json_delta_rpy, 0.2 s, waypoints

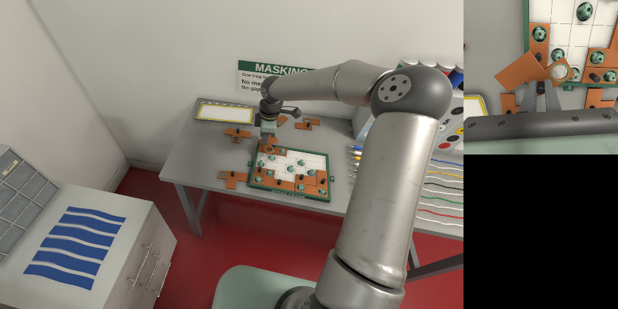R 578 167 79, 0 0 -100, -99 -13 0, 12. Camera 6 166 703, 60 13 -79, 22 -98 0

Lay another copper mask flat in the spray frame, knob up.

{"arm": {"position": {"x": -7.6, "y": -44.0, "z": 0.0}, "rotation": {"roll": -0.1, "pitch": 0.3, "yaw": -9.0}, "grip": 0.00}}
